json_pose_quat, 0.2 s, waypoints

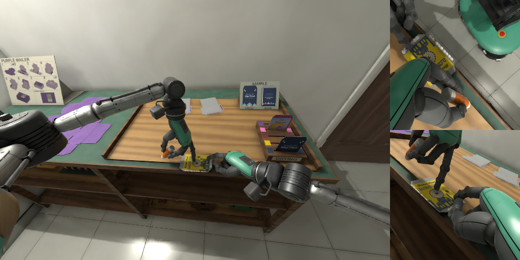R 449 54 766, -4 47 -88, 73 62 30, 0, tips 33 78 95, 29 110 122, 6 40 64, -10 38 58, -22 37 54. L 447 237 826, -22 59 -78, 9 80 59, 12, tips 16 -32 124, 21 -59 127, 4 -58 126, -15 -139 103, -20 -37 55. Base. Head 18 29. Camera 189 28 1204, 69 27 -67, 30 -95 -7
{"right": {"position": [0.449, 0.054, 0.766], "rotation": [0.115, -0.382, -0.891, -0.215], "gripper": 0.000, "thumb": [0.033, 0.078, 0.095], "index": [0.029, 0.110, 0.122], "middle": [0.006, 0.040, 0.064], "ring": [-0.010, 0.038, 0.058], "little": [-0.022, 0.037, 0.054]}, "left": {"position": [0.447, 0.237, 0.826], "rotation": [0.121, -0.009, -0.942, -0.312], "gripper": 0.012, "thumb": [0.016, -0.032, 0.124], "index": [0.021, -0.059, 0.127], "middle": [0.004, -0.058, 0.126], "ring": [-0.015, -0.139, 0.103], "little": [-0.020, -0.037, 0.055]}, "base": [0.000, 0.000, 0.000], "head": [0.315, 0.511]}

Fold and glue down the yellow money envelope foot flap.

{"right": {"position": [0.461, 0.069, 0.756], "rotation": [0.114, -0.383, -0.891, -0.215], "thumb": [0.033, 0.079, 0.094], "index": [0.029, 0.110, 0.121]}, "left": {"position": [0.447, 0.238, 0.822], "rotation": [0.128, -0.010, -0.937, -0.326], "gripper": 0.000, "thumb": [0.017, -0.043, 0.121], "index": [0.021, -0.051, 0.124], "middle": [0.004, -0.053, 0.123], "ring": [-0.018, -0.141, 0.102]}}
